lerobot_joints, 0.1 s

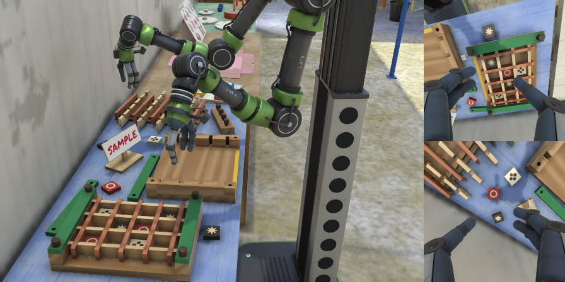R joints -4 28 86 -34 -92 -127, 654 -243 259, -1 0 -100, -54 84 0, 60, tips 0 -39 145, 12 38 146, -12 38 146. L joints 18 3 128 -28 -99 -146, 438 390 288, 0 0 -100, 43 91 -1, 59, tips 0 39 145, 12 -38 146, -12 -38 146. Torso joints 770. Base. Camera 410 1507 914, -5 -88 -47, -100 5 1
{"right_j1.pos": -4.0, "right_j2.pos": 27.8, "right_j3.pos": 86.5, "right_j4.pos": -34.4, "right_j5.pos": -92.2, "right_j6.pos": -126.9, "right_grip.pos": 47, "right_thumb_x.pos": 0.0, "right_thumb_y.pos": -38.9, "right_thumb_z.pos": 145.2, "right_index_x.pos": 11.5, "right_index_y.pos": 37.8, "right_index_z.pos": 146.4, "right_middle_x.pos": -11.5, "right_middle_y.pos": 37.8, "right_middle_z.pos": 146.4, "left_j1.pos": 18.1, "left_j2.pos": 2.8, "left_j3.pos": 127.5, "left_j4.pos": -28.1, "left_j5.pos": -99.4, "left_j6.pos": -145.7, "left_grip.pos": 47, "left_thumb_x.pos": 0.0, "left_thumb_y.pos": 39.0, "left_thumb_z.pos": 145.1, "left_index_x.pos": 11.5, "left_index_y.pos": -37.5, "left_index_z.pos": 146.4, "left_middle_x.pos": -11.5, "left_middle_y.pos": -37.5, "left_middle_z.pos": 146.4, "t1.pos": 770.2, "forward.pos": 0.0, "left.pos": 0.0, "turn_left.pos": 0.0}

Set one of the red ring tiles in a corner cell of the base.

{"right_j1.pos": -4.0, "right_j2.pos": 27.8, "right_j3.pos": 86.6, "right_j4.pos": -34.4, "right_j5.pos": -92.2, "right_j6.pos": -126.9, "right_grip.pos": 47, "right_thumb_x.pos": 0.0, "right_thumb_y.pos": -39.2, "right_thumb_z.pos": 145.0, "right_index_x.pos": 11.5, "right_index_y.pos": 38.2, "right_index_z.pos": 146.5, "right_middle_x.pos": -11.5, "right_middle_y.pos": 38.2, "right_middle_z.pos": 146.5, "left_j1.pos": 18.1, "left_j2.pos": 2.9, "left_j3.pos": 127.5, "left_j4.pos": -28.1, "left_j5.pos": -99.3, "left_j6.pos": -145.7, "left_grip.pos": 47, "left_thumb_x.pos": 0.0, "left_thumb_y.pos": 39.2, "left_thumb_z.pos": 145.2, "left_index_x.pos": 11.5, "left_index_y.pos": -37.6, "left_index_z.pos": 146.5, "left_middle_x.pos": -11.5, "left_middle_y.pos": -37.6, "left_middle_z.pos": 146.5, "t1.pos": 745.1, "forward.pos": -0.1, "left.pos": -0.1, "turn_left.pos": 0.0}
